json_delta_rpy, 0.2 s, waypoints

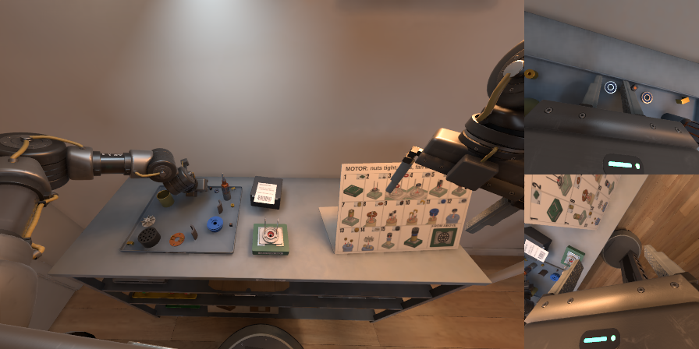R 359 -267 340, 0 0 -100, -64 -77 0, 110. L 631 337 22, 59 7 -80, 12 -99 0, 34. Base. Camera 133 9 588, 73 8 -67, 11 -99 0

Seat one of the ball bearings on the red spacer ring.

{"right": {"position": {"x": -0.1, "y": 0.0, "z": -0.7}}, "left": {"position": {"x": -0.1, "y": 0.1, "z": 0.2}, "grip": 0.00}}
